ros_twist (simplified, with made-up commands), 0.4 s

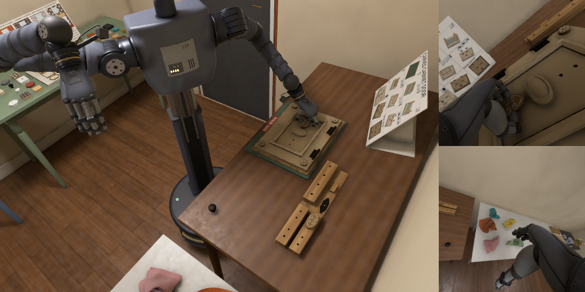R 401 -300 563, 0 0 -100, 100 0 0, 96, tips 15 -12 123, 21 106 124, 4 106 125, -13 107 122, -28 104 102. L 233 504 27, 3 -3 -100, -87 -49 -1, 20, tips 17 -23 106, 17 -70 108, 7 -45 63, -10 -43 56, -22 -41 51. Base. Camera 1104 -182 1052, -66 18 -72, 38 92 -11

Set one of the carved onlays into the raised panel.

right_twist: {linear: {x: 0.000, y: 0.000, z: 0.000}, angular: {x: 0.00, y: 0.00, z: 0.00}}
right_gripper: {position: 0.096}
right_thumb: {thumb_x: 0.000, thumb_y: 0.000, thumb_z: 0.000}
right_index: {index_x: 0.000, index_y: 0.000, index_z: 0.000}
right_middle: {middle_x: 0.000, middle_y: 0.000, middle_z: 0.000}
right_ring: {ring_x: 0.000, ring_y: 0.000, ring_z: 0.000}
right_little: {little_x: 0.000, little_y: 0.000, little_z: 0.000}
left_twist: {linear: {x: 0.000, y: 0.000, z: 0.003}, angular: {x: 0.00, y: 0.00, z: 0.00}}
left_gripper: {position: 0.021}
left_thumb: {thumb_x: -0.001, thumb_y: 0.025, thumb_z: 0.006}
left_index: {index_x: -0.004, index_y: -0.028, index_z: 0.009}
left_middle: {middle_x: 0.000, middle_y: 0.000, middle_z: 0.000}
left_ring: {ring_x: 0.000, ring_y: 0.000, ring_z: 0.000}
left_little: {little_x: 0.000, little_y: 0.000, little_z: 0.000}
cmd_vel: {linear: {x: 0.000, y: 0.000}, angular: {z: 0.000}}
